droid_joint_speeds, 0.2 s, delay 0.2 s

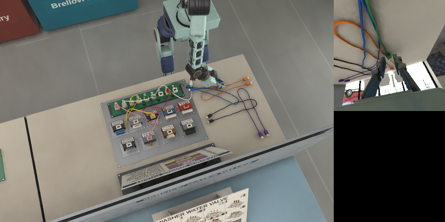R joints 22 40 4 125 62 43 -156, 417 56 35, 10 64 -76, -99 17 2, 27. Torso joints 390. Base. Camera 1022 -540 1550, -33 15 -93, 34 94 3

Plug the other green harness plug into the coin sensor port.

[0.01, 0.05, 0.02, -0.01, 0.03, -0.03, -0.04, 0.80, 0.000, 0.000, 0.000, 0.00]
